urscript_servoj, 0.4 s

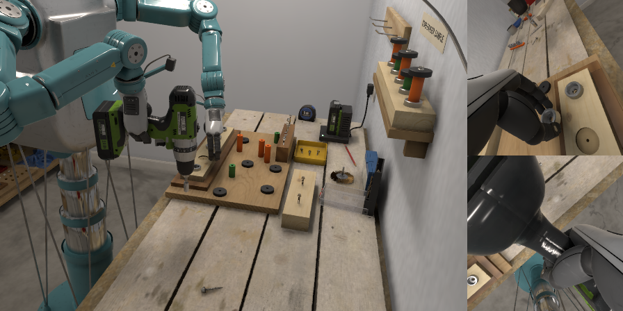R joints 54 57 -50 128 84 -99 148, 346 -183 256, -8 73 -67, 7 -67 -74, 0, tips 15 58 109, 21 44 88, 5 37 78. L joints 88 31 -124 98 69 -18 13, 431 72 90, 1 0 -100, -40 92 0, 25, tips 15 -27 124, 21 -66 125, 4 -68 125. Torso joints 446. Base. Camera 748 -1034 648, -20 88 -44, 97 24 3
servoj([0.9503, 0.9924, -0.8699, 2.2419, 1.4724, -1.7212, 2.5773]) # right
rq_move(255) # right
set_thumb([0.015, 0.058, 0.109]) # right
set_index([0.021, 0.044, 0.088]) # right
set_middle([0.005, 0.037, 0.078]) # right
servoj([1.5400, 0.5497, -2.1671, 1.7169, 1.2105, -0.3156, 0.2298]) # left
rq_move(189) # left
set_thumb([0.015, -0.027, 0.124]) # left
set_index([0.021, -0.066, 0.125]) # left
set_middle([0.004, -0.068, 0.125]) # left
set_torso([0.446])
set_base([0.000, 0.000, 0.0000])

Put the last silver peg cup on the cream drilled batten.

servoj([0.9637, 0.9907, -0.8715, 2.2603, 1.4594, -1.7382, 2.5939]) # right
set_thumb([0.020, 0.090, 0.080]) # right
set_index([0.019, 0.033, 0.075]) # right
set_middle([0.006, 0.035, 0.069]) # right
servoj([1.5414, 0.7056, -2.1694, 1.8568, 1.3910, -0.3305, -0.1303]) # left
rq_move(228) # left
set_thumb([0.016, -0.040, 0.120]) # left
set_index([0.020, -0.058, 0.122]) # left
set_middle([0.004, -0.063, 0.124]) # left
set_base([0.000, 0.000, -0.0001])
